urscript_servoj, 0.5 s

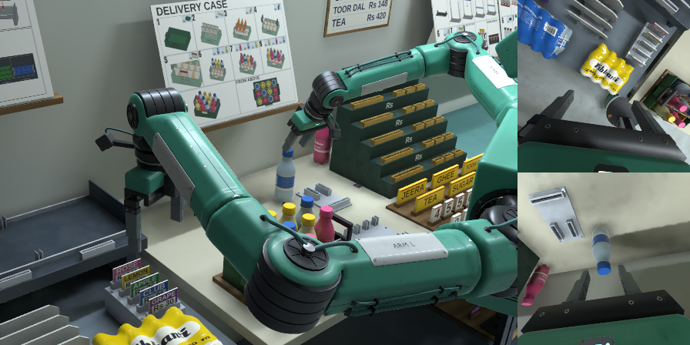R joints 112 51 -119 102 73 -67 -104, 676 -333 178, 44 -16 -89, 34 94 0, 54. L joints 106 60 -89 89 -82 105 -149, 600 421 309, 0 0 -100, 0 -100 0, 110. Torso joints 588. Base. Camera 30 1241 901, 39 -81 -43, -89 -46 7
servoj([1.9492, 0.8878, -2.0746, 1.7863, 1.2798, -1.1644, -1.8157]) # right
rq_move(130) # right
servoj([1.8436, 1.0458, -1.5457, 1.5616, -1.4297, 1.8305, -2.6049]) # left
rq_move(0) # left
set_torso([0.588])
set_base([0.000, 0.000, 0.0000])

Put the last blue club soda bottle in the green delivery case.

servoj([1.8795, 0.8667, -2.0803, 1.7202, 1.2483, -1.1041, -1.8357]) # right
rq_move(223) # right
set_base([0.000, 0.000, -0.0003])
